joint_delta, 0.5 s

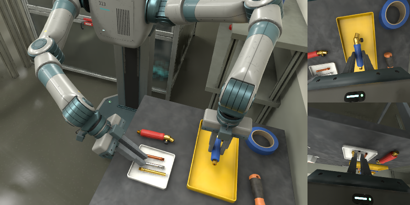R joints 80 -12 -79 45 -73 56 -48, 682 334 29, -6 73 -68, -100 -7 0, 13. L joints -48 125 29 84 114 -75 12, 583 562 63, -8 5 -100, 1 100 5, 26. Torso joints 620. Camera 1050 453 680, -69 -17 -70, -30 95 5

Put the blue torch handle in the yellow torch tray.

R535530505557504514548500 L471499498503492531505490
